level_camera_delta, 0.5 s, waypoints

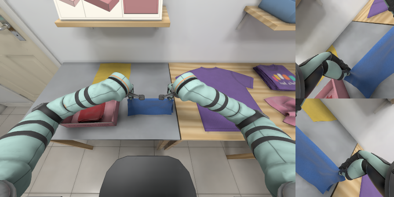R 112 427 279, -1 100 -9, 0 9 100, 0, tips 12 32 104, 18 41 105, 4 40 105. L -86 426 279, 0 100 -9, 0 -9 -100, 0, tips 12 -36 104, 18 -42 106, 3 -41 105. Base. Head 0 45. Camera 1281, 0 84 54, 100 0 0

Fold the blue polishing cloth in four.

R501526533497500500500t507539473i496472481m501486491 L499527534497500500500t508462472i496529481m502514491
